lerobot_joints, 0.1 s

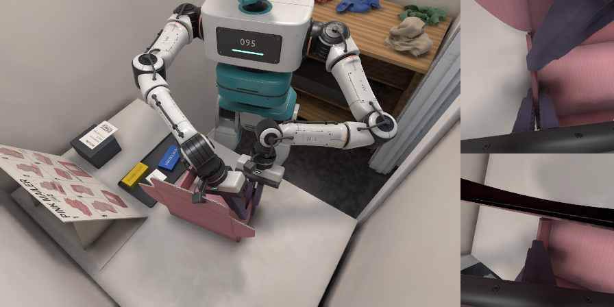R joints 93 0 -98 52 112 -64 54, 572 109 84, 6 42 -90, -9 -90 -43, 0. L joints 67 36 -74 109 50 -86 63, 527 121 30, 44 -4 -90, -10 -100 0, 8. Torso joints 359. Base. Camera 881 198 800, -56 -21 -80, -31 95 -3
{"right_j1.pos": 93.1, "right_j2.pos": 0.1, "right_j3.pos": -98.3, "right_j4.pos": 52.4, "right_j5.pos": 111.7, "right_j6.pos": -64.0, "right_j7.pos": 53.6, "right_grip.pos": 0, "left_j1.pos": 67.3, "left_j2.pos": 35.5, "left_j3.pos": -74.5, "left_j4.pos": 108.7, "left_j5.pos": 50.0, "left_j6.pos": -85.8, "left_j7.pos": 63.3, "left_grip.pos": 7, "t1.pos": 359.1, "forward.pos": 0.0, "left.pos": 0.0, "turn_left.pos": 0.0}

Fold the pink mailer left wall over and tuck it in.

{"right_j1.pos": 90.6, "right_j2.pos": -1.7, "right_j3.pos": -99.5, "right_j4.pos": 49.5, "right_j5.pos": 110.5, "right_j6.pos": -63.3, "right_j7.pos": 52.4, "right_grip.pos": 0, "left_j1.pos": 66.0, "left_j2.pos": 35.3, "left_j3.pos": -75.2, "left_j4.pos": 107.8, "left_j5.pos": 48.7, "left_j6.pos": -84.2, "left_j7.pos": 63.3, "left_grip.pos": 5, "t1.pos": 356.9, "forward.pos": 0.1, "left.pos": 0.1, "turn_left.pos": 0.0}
